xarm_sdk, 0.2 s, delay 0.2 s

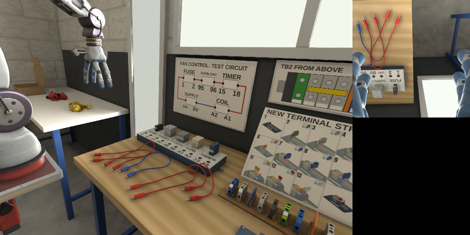R 620 70 1121, 0 0 -100, 0 100 0, 126, tips 18 -74 147, 18 74 147, -18 74 147, -18 -74 147. Base. Camera 247 -721 1246, 72 62 -32, 66 -75 5
arm.set_servo_cartesian([619.7, 69.6, 1120.9, -179.9, 0.0, -180.0])
arm.set_gripper_position(850)
arm.move_thumb(18.4, -73.8, 146.7)
arm.move_index(18.4, 73.6, 146.7)
arm.move_middle(-18.4, 73.6, 146.7)
arm.move_ring(-18.4, -73.6, 146.7)
base.move(0.0, 0.0, 0.0)

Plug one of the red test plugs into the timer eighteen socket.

arm.set_servo_cartesian([619.6, 69.2, 1120.9, -180.0, 0.0, -180.0])
base.move(0.2, -105.8, 0.0)
